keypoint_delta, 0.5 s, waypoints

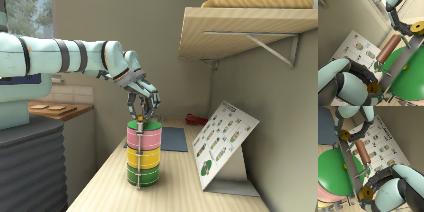R -55 140 543, -1 100 0, 92 1 40, 17, tips 12 26 103, 20 57 105, 5 54 104. L -37 139 687, -1 100 1, -95 -1 30, 18, tips 14 -25 104, 20 -55 105, 5 -57 105. Base. Camera 1259, 1 19 98, 100 -4 0

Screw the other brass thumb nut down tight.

R500498501513501525488500478t500503499i500498500m500499500 L500499504528500506477499487t500499499i500501500m500501500 B500500500
